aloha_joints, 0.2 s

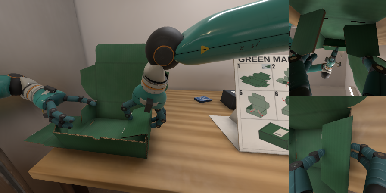R joints 86 29 -82 94 -118 63 -5, 486 62 61, 32 25 -92, 10 -97 -23, 62, tips 0 -40 140, 12 39 141, -12 39 142. L joints 37 55 -25 66 -51 83 -3, 477 270 84, 3 -93 -38, 100 4 -2, 110, tips 0 64 146, 12 -64 146, -12 -62 146. Torso joints 480. Base. Head 8 23. Camera 198 12 271, 91 13 -39, 14 -99 0
[0.641, 0.961, -0.428, 1.145, -0.886, 1.444, -0.052, 0.87, 0.000, 0.064, 0.146, 0.012, -0.064, 0.146, -0.012, -0.062, 0.146, 1.505, 0.513, -1.432, 1.638, -2.059, 1.103, -0.080, 0.49, 0.000, -0.040, 0.140, 0.012, 0.039, 0.141, -0.012, 0.039, 0.142, 0.480, 0.000, 0.000, 0.000, 0.139, 0.401]

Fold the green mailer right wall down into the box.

[0.648, 0.951, -0.436, 1.120, -0.887, 1.457, -0.049, 0.67, 0.000, 0.044, 0.147, 0.012, -0.049, 0.148, -0.012, -0.047, 0.149, 1.511, 0.508, -1.435, 1.630, -2.057, 1.111, -0.082, 0.37, 0.000, -0.036, 0.140, 0.012, 0.037, 0.141, -0.012, 0.037, 0.142, 0.479, 0.000, 0.000, 0.000, 0.137, 0.401]
